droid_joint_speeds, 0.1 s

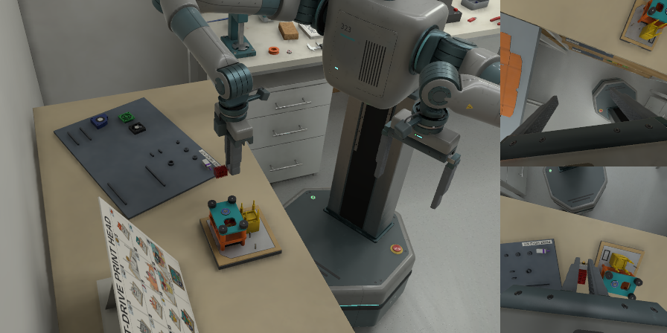R joints 106 22 -108 103 -77 76 99, 570 -62 127, -2 0 -100, 38 92 -1, 19. L joints 110 66 -87 124 109 -102 61, 454 347 251, 0 0 -100, 0 -100 0, 128. Torso joints 644. Base. Camera 1342 647 1043, -58 -49 -66, -67 74 4

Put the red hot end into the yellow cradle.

[-0.08, -0.59, 0.08, -0.56, 0.07, 0.04, 0.29, 1.00, 0.00, 0.00, 0.00, 0.00, 0.00, 0.00, 0.01, 0.00, 0.001, 0.000, 0.000, 0.00]
